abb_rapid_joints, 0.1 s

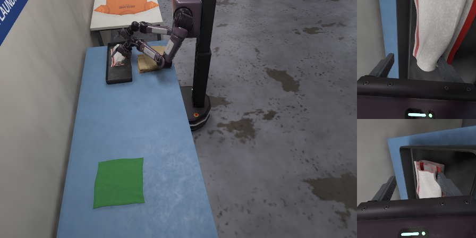R joints 1 -7 4 101 -6 -50 -98, 615 -198 75, 77 8 -63, -62 -8 -78, 86. L joints 26 11 -57 86 36 -66 119, 604 30 62, 72 8 -69, -69 -8 -72, 91. Torso joints 756. Base. Camera 177 1471 1105, -3 -60 -80, -100 5 0
T_ROB_R: MoveAbsJ [0.9,-6.9,4.3,100.5,-5.9,-50.5,-98.0], vmax, fine, tool0;
T_ROB_R: g_MoveTo 85.9;
T_ROB_L: MoveAbsJ [25.8,10.8,-57.0,86.2,35.9,-65.9,118.8], vmax, fine, tool0;
T_ROB_L: g_MoveTo 91.2;
Set_torso [756.3];
Set_base [0.0,0.0,0.0];

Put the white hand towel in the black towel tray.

T_ROB_R: MoveAbsJ [1.2,-6.8,4.4,99.3,-5.9,-48.9,-97.9], vmax, fine, tool0;
T_ROB_L: MoveAbsJ [25.9,10.7,-57.0,86.2,35.9,-66.1,118.6], vmax, fine, tool0;
T_ROB_L: g_MoveTo 87.2;
